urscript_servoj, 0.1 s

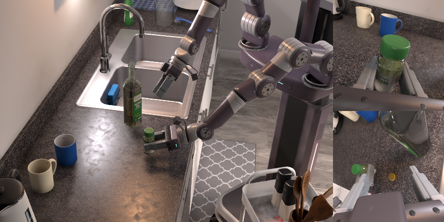R joints -4 19 37 89 -1 -10 39, 605 -149 177, 70 5 -71, -38 -82 -44, 82. L joints -11 73 44 15 144 34 26, 739 -21 65, 83 -50 -23, -52 -85 -1, 43. Torso joints 821. Camera 1500 1155 1189, -48 -67 -57, -82 57 2
servoj([-0.0729, 0.3388, 0.6418, 1.5540, -0.0155, -0.1757, 0.6815]) # right
rq_move(33) # right
servoj([-0.1969, 1.2714, 0.7739, 0.2638, 2.5088, 0.5931, 0.4536]) # left
rq_move(139) # left
set_torso([0.821])

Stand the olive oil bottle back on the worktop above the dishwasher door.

servoj([-0.0272, 0.3090, 0.7022, 1.5965, -0.0557, -0.3520, 0.5307]) # right
servoj([-0.1987, 1.3272, 0.7365, 0.2455, 2.5178, 0.5923, 0.4544]) # left
rq_move(164) # left
